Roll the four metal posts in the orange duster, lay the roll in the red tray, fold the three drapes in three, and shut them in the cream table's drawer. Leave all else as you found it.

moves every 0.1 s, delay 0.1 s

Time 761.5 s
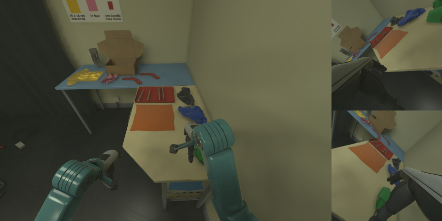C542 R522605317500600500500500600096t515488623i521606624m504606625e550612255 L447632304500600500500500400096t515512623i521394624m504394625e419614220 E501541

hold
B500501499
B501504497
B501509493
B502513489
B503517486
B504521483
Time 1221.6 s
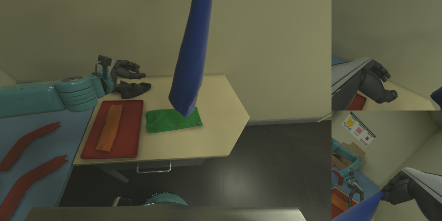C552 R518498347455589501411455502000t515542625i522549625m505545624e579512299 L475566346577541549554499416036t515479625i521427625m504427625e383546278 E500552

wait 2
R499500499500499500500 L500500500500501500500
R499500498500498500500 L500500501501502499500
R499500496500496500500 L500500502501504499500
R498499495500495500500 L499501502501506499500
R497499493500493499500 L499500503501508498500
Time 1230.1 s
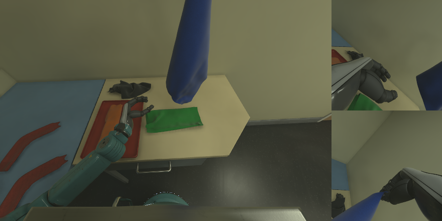C552 R520490357465589531433453558000t515542625i523549625m505545624e591508292 L480598336581507558558500419036t515479625i521427625m504427625e408607235 E500552

L508501499
L515502498500501499500
L521502498500502499500
L525502498
L526502498501502500500e519506504
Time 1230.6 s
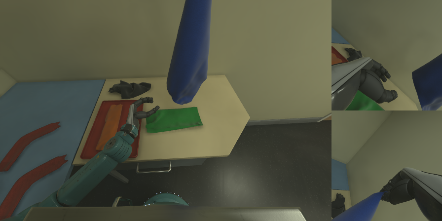C552 R520490357465589531433453558000t515542625i523549625m505545624e591507292 L488599335582506556557499418036t515479625i521427625m504427625e415609236 E500552

L527503497501502499500e519505504
L527502497501502499500
L527503497500502499500
L526503498500502499500
L524502500
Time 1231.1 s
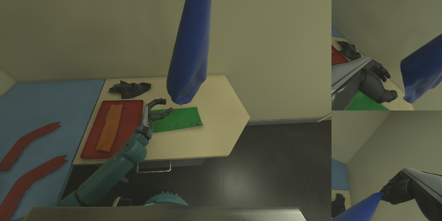C552 R520490357465589531433453558000t515542625i523549625m505545624e591508292 L503600334584504553554499416036t515479625i521427625m504427625e426612237 E500552

L522501502500501500500
L519500505500501500500e513501509
L516500507
L515500507500501500500
L515500507
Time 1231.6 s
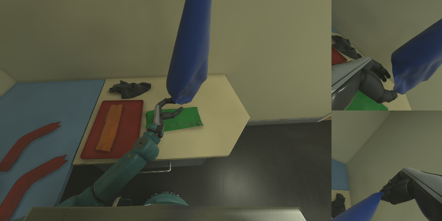C552 R520490357465589531433454558000t515542625i523549625m505545624e591508292 L513600337585503552552500415036t515479625i521427625m504427625e435613241 E500552

L514500507500501500500
L512500507
L509500506
L506499503
hold
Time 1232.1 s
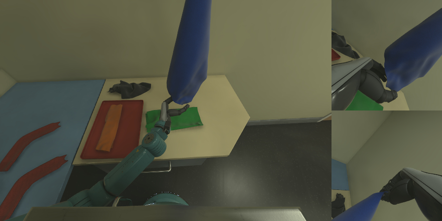C552 R520490357465589531433453558000t515542625i523549625m505545624e591507292 L519600340586503551551500414036t515479625i521427625m504427625e440612244 E500552

L501500500
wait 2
Lt500497500i500502500m500503500
L500499501t500494500i500504500m500505500
L500498501i500504500m500505500
L500498501t500495500i500504500m500505500
